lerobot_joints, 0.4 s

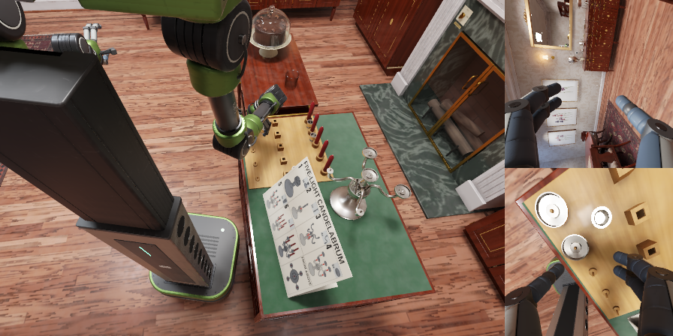R joints 20 3 78 39 -90 76, 456 -285 876, -1 0 -100, -16 -99 1, 71, tips 0 -45 145, 12 43 146, -12 44 147. L joints 14 -19 140 0 -81 0, 502 326 1232, 95 24 -18, -17 -4 -98, 80, tips 0 49 146, 12 -48 147, -12 -48 147. Torso joints 824. Base. Camera -347 -345 1817, 53 5 -85, 12 -99 2
{"right_j1.pos": 19.9, "right_j2.pos": 3.1, "right_j3.pos": 77.5, "right_j4.pos": 38.7, "right_j5.pos": -90.0, "right_j6.pos": 75.9, "right_grip.pos": 56, "right_thumb_x.pos": 0.0, "right_thumb_y.pos": -44.9, "right_thumb_z.pos": 144.9, "right_index_x.pos": 11.5, "right_index_y.pos": 43.2, "right_index_z.pos": 146.1, "right_middle_x.pos": -11.5, "right_middle_y.pos": 43.6, "right_middle_z.pos": 146.5, "left_j1.pos": 13.9, "left_j2.pos": -19.1, "left_j3.pos": 140.0, "left_j4.pos": -0.3, "left_j5.pos": -81.1, "left_j6.pos": 0.1, "left_grip.pos": 63, "left_thumb_x.pos": 0.0, "left_thumb_y.pos": 49.0, "left_thumb_z.pos": 146.0, "left_index_x.pos": 11.5, "left_index_y.pos": -47.9, "left_index_z.pos": 146.9, "left_middle_x.pos": -11.5, "left_middle_y.pos": -47.9, "left_middle_z.pos": 146.9, "t1.pos": 823.8, "forward.pos": 0.0, "left.pos": 0.0, "turn_left.pos": 0.0}

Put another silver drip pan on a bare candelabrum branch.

{"right_j1.pos": 15.8, "right_j2.pos": 6.9, "right_j3.pos": 67.2, "right_j4.pos": 39.2, "right_j5.pos": -85.3, "right_j6.pos": 71.1, "right_grip.pos": 57, "right_thumb_x.pos": 0.0, "right_thumb_y.pos": -45.2, "right_thumb_z.pos": 144.9, "right_index_x.pos": 11.5, "right_index_y.pos": 43.5, "right_index_z.pos": 146.1, "right_middle_x.pos": -11.5, "right_middle_y.pos": 43.9, "right_middle_z.pos": 146.6, "left_j1.pos": 14.0, "left_j2.pos": -19.3, "left_j3.pos": 140.1, "left_j4.pos": -0.3, "left_j5.pos": -81.1, "left_j6.pos": 0.0, "left_grip.pos": 63, "left_thumb_x.pos": 0.0, "left_thumb_y.pos": 49.2, "left_thumb_z.pos": 146.0, "left_index_x.pos": 11.5, "left_index_y.pos": -47.9, "left_index_z.pos": 146.5, "left_middle_x.pos": -11.5, "left_middle_y.pos": -47.9, "left_middle_z.pos": 146.5, "t1.pos": 823.8, "forward.pos": -0.2, "left.pos": 0.0, "turn_left.pos": 0.0}
